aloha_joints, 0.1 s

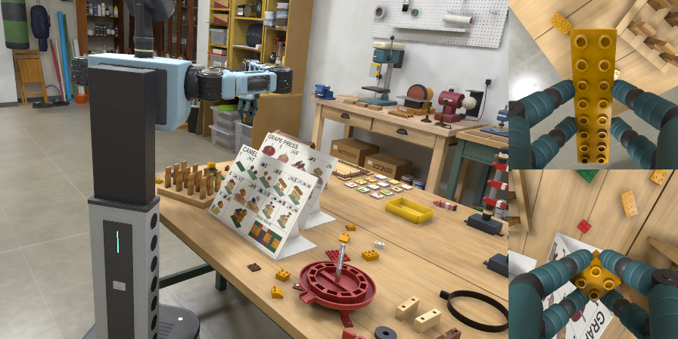R joints 97 57 -94 96 94 -92 56, 501 -285 1101, 0 0 -100, 95 -31 0, 4, tips 19 -8 131, 19 12 130, -19 12 130, -19 -10 130. L joints 81 25 -84 102 83 -94 94, 430 39 1051, 0 0 -100, -96 -29 0, 25, tips 19 21 130, 19 -21 131, -19 -20 131, -19 21 131. Torso joints 802. Base. Camera -1331 -645 1501, 93 16 -33, 19 -98 7
[1.420, 0.442, -1.463, 1.789, 1.442, -1.642, 1.632, 0.22, 0.019, 0.021, 0.130, 0.019, -0.021, 0.131, -0.019, -0.020, 0.131, -0.019, 0.021, 0.131, 1.699, 0.997, -1.638, 1.669, 1.642, -1.601, 0.981, 0.04, 0.019, -0.008, 0.131, 0.019, 0.012, 0.130, -0.019, 0.012, 0.130, -0.019, -0.010, 0.130, 0.802, 0.000, 0.000, 0.000]

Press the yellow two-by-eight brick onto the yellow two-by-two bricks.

[1.420, 0.442, -1.463, 1.789, 1.442, -1.642, 1.633, 0.09, 0.019, 0.002, 0.123, 0.018, 0.012, 0.114, -0.020, 0.013, 0.114, -0.020, -0.010, 0.116, 1.699, 0.998, -1.638, 1.670, 1.643, -1.602, 0.982, 0.00, 0.017, 0.003, 0.126, 0.022, -0.004, 0.122, -0.016, -0.009, 0.119, -0.016, 0.009, 0.119, 0.802, 0.000, 0.000, 0.000]
